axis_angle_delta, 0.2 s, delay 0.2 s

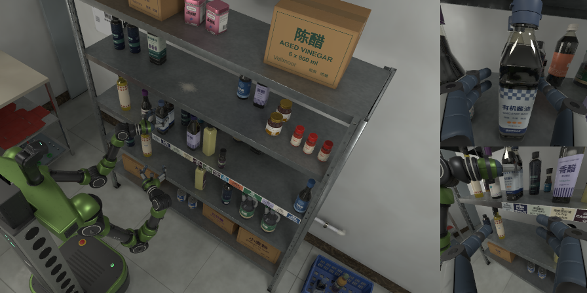R 504 -241 977, 85 52 -9, 52 -85 0, 75, tips 0 -47 146, 12 45 147, -12 45 146. L 752 -79 1082, 100 -3 0, -3 -100 -1, 75, tips 0 47 145, 12 -45 146, -12 -45 146. Base. Camera -324 -1060 2442, 59 32 -74, 55 -83 8

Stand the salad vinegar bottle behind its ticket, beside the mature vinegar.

right position: 0.0 0.0 0.0; gripper: 7.5; index: 0.0 0.0 0.0; middle: 0.0 0.0 0.0
left position: -4.7 0.3 0.0; rotation: 0.45 0.39 -0.80 0.3; gripper: 7.5; thumb: 0.0 0.0 0.0; middle: 0.0 0.0 0.0
base: 0.0 0.0 0.0
